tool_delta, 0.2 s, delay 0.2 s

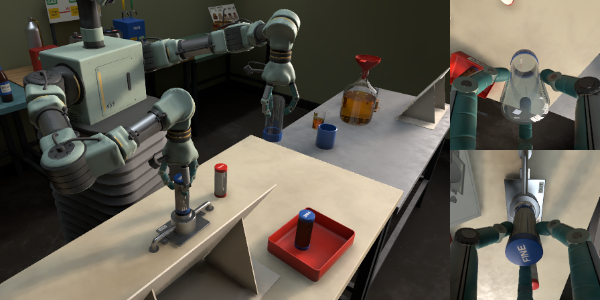R -107 576 813, 0 100 0, -37 0 93, 33, tips 0 -26 146, 21 12 146, -20 12 146. L 160 425 1004, 0 100 0, -32 0 95, 48, tips 0 32 146, 29 -15 146, -27 -15 145. Base. Camera 724, 1 49 87, 100 -2 0

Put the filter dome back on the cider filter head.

R501500508500500500485t500526487i469482480m531481479 L500500500500500500485t501473488i467522481m528518483 B500500500
